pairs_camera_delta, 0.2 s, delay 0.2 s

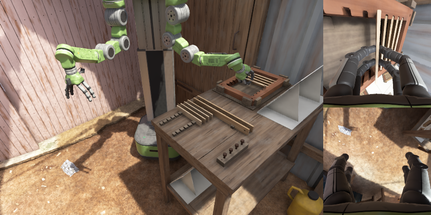R -459 -64 1129, 7 80 59, 95 12 -28, 126, tips 18 -74 147, 18 74 147, -18 74 147, -18 -74 147. L 557 -180 1280, 63 31 71, 52 -85 -8, 0, tips 19 8 145, 18 -8 146, -18 -8 146, -18 8 145. Base. Camera 722, -7 -80 -59

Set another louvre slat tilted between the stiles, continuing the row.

R: position x=+0 y=+0 z=+0 | L: position x=+8 y=+5 z=+7 rotation rx=+0.7 ry=-1.3 rz=-0.1 grip=-1 thumb thumb_x=+0 thumb_y=-24 thumb_z=-15 index index_x=+0 index_y=+39 index_z=-29 middle middle_x=+0 middle_y=+38 middle_z=-27 ring ring_x=+0 ring_y=-37 ring_z=-26 | base forward=+0 left=+0 turn_left=+0.0
